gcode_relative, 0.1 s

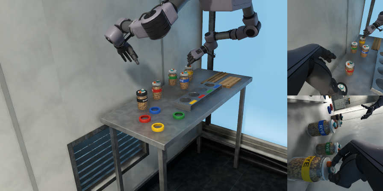R 399 -284 130, 67 12 -73, -3 99 14, 5, tips 14 32 124, 22 60 125, 5 44 64, -12 41 57, -27 38 52. L 351 331 321, -32 -38 -87, -77 64 0, 96, tips 15 12 123, 26 -105 124, 5 -106 125, -16 -106 122, -40 -102 103. Base. Camera -602 1303 687, 63 -67 -39, -75 -66 -7

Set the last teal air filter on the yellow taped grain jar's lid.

T1 G91 G1 X1.0 Y0.0 Z2.9 A0.0 B1.0 C-1.0 S0.0
